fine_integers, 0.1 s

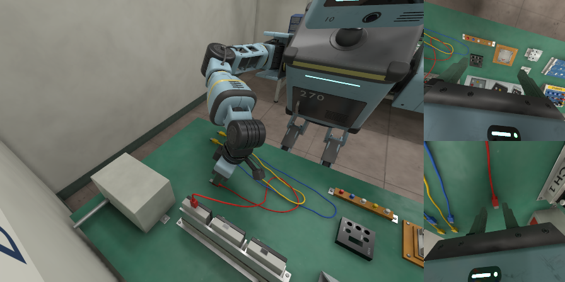R 618 -173 48, 4 -34 -94, 99 12 0, 34. L 442 289 286, 0 0 -100, 0 100 0, 110. Base. Camera 936 49 536, -60 -46 -66, -58 81 -4
61840,-17344,4781,18940,21425,-3358,3371,44250,28918,28607,-10,31407,1,11000,0,0,0

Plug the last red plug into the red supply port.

62113,-17506,2780,19302,21051,-3362,3371,44263,28922,28601,-9,31409,0,11000,2,-8,-1
